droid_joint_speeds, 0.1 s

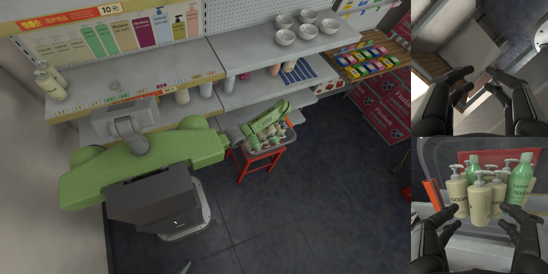R joints 82 20 56 35 51 -123 -128, 200 -763 775, 17 -17 -97, 0 98 -18, 74, tips 18 -45 147, 18 45 147, -18 45 147, -18 -45 147. L joints 1 -26 26 32 113 145 -107, -67 234 467, -97 14 -19, 4 -71 -71, 20, tips 18 18 146, 18 -18 147, -18 -18 147, -18 18 147. Torso joints 524. Base. Camera -298 -112 1863, 44 -16 -88, -34 -94 0

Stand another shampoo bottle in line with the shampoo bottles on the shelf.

[-0.20, -0.28, -0.14, 0.38, -0.39, 0.49, -0.16, 0.41, 0.000, 0.000, 0.000, 0.000, 0.000, 0.000, 0.000, 0.000, 0.000, 0.000, 0.000, 0.000, 0.00, 0.01, -0.01, 0.00, 0.00, -0.01, 0.00, 0.85, 0.000, 0.000, 0.000, 0.000, 0.000, 0.000, 0.000, 0.000, 0.000, 0.000, 0.000, 0.000, 0.001, 0.000, 0.000, 0.00]
